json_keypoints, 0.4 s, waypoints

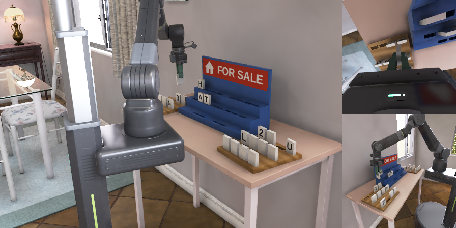R 398 572 959, 4 5 -100, 5 -100 -4, 11. Base. Camera -203 -1191 1391, 28 90 -33, 95 -31 -5
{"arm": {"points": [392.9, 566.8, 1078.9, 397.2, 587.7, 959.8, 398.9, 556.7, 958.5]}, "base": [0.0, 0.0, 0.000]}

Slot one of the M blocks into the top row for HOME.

{"arm": {"points": [416.0, 470.9, 1092.6, 420.7, 482.7, 972.8, 436.0, 469.8, 973.9]}, "base": [-0.2, -0.5, 0.000]}
